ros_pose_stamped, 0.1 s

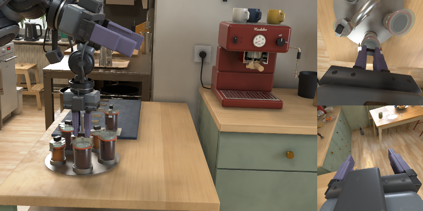R 526 -291 1227, 93 -9 -36, -10 -100 1, 94. L 368 37 928, -1 1 -100, 100 -8 -1, 21. Base. Camera 563 -953 1302, 2 96 -28, 100 -1 4
right_pose: {position: {x: 0.5262, y: -0.2909, z: 1.2266}, orientation: {x: 0.824, y: -0.039, z: 0.565, w: 0.030}}
right_gripper: {position: 0.0940}
left_pose: {position: {x: 0.3678, y: 0.0375, z: 0.9281}, orientation: {x: -0.736, y: -0.677, z: 0.001, w: 0.005}}
left_gripper: {position: 0.0208}
base: {forward: 0.0000, left: 0.0000, turn_left: 0.000}

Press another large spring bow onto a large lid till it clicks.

right_pose: {position: {x: 0.5261, y: -0.2909, z: 1.2269}, orientation: {x: 0.824, y: -0.039, z: 0.565, w: 0.030}}
left_pose: {position: {x: 0.3678, y: 0.0375, z: 0.9231}, orientation: {x: -0.736, y: -0.677, z: 0.001, w: 0.005}}
left_gripper: {position: 0.0000}
base: {forward: 0.0001, left: 0.0001, turn_left: 0.000}
